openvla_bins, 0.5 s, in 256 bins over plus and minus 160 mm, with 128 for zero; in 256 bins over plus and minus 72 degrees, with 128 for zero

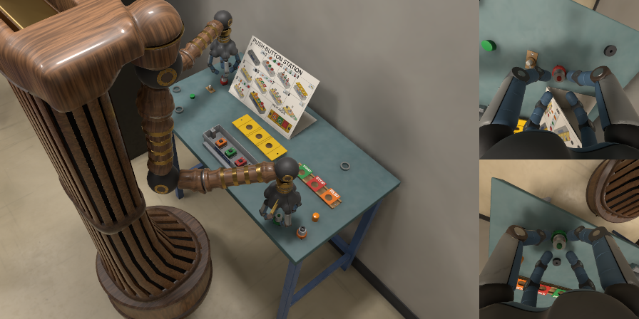R 151 209 1628, -2 63 78, -30 -75 59, 50, tips 0 -35 179, 34 0 179, 0 35 179, -34 0 179. L -76 -440 2104, -1 62 78, -19 -77 61, 49, tips 0 35 179, 35 0 179, 0 -34 179, -35 0 179. Base. Camera 1458, 1 -62 -78

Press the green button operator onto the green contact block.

128 134 136 128 128 128 66 128 128 128 128 128 128 128 128 128 128 128 128 128 128 128 128 128 128 65 128 128 128 128 128 128 128 128 128 128 128 128 128 128 128
